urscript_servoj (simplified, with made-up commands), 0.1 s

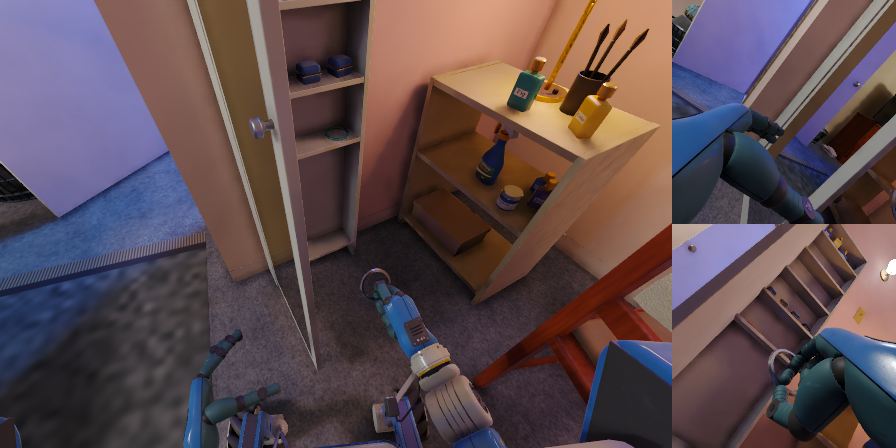R joints -37 14 -21 129 -31 4 34, 402 -114 404, 79 26 -56, 54 15 83, 0, tips 18 36 106, 19 54 108, 6 45 63. L joints -56 15 -20 130 -22 13 103, 298 121 399, 62 -77 -13, -78 -62 -3, 96, tips 15 12 123, 21 -106 124, 4 -106 125. Torso joints 141. Base. Head -5 48. Camera 128 -7 930, 67 -6 -74, -9 -100 0
right: servoj([-0.6439, 0.2501, -0.3735, 2.2443, -0.5407, 0.0723, 0.5946])
right: rq_move(255)
right: set_thumb([0.018, 0.036, 0.106])
right: set_index([0.019, 0.054, 0.108])
right: set_middle([0.006, 0.045, 0.063])
left: servoj([-0.9828, 0.2591, -0.3555, 2.2684, -0.3776, 0.2251, 1.8054])
left: rq_move(0)
left: set_thumb([0.015, 0.012, 0.123])
left: set_index([0.021, -0.106, 0.124])
left: set_middle([0.004, -0.106, 0.125])
set_torso([0.141])
set_base([0.000, 0.000, 0.0000])
set_head([-0.0888, 0.8373])

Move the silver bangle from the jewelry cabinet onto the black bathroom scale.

right: servoj([-0.7517, 0.2783, -0.3821, 2.2853, -0.5462, 0.1361, 0.5723])
right: rq_move(254)
right: set_thumb([0.019, 0.039, 0.104])
right: set_index([0.020, 0.050, 0.106])
set_head([-0.0864, 0.8371])
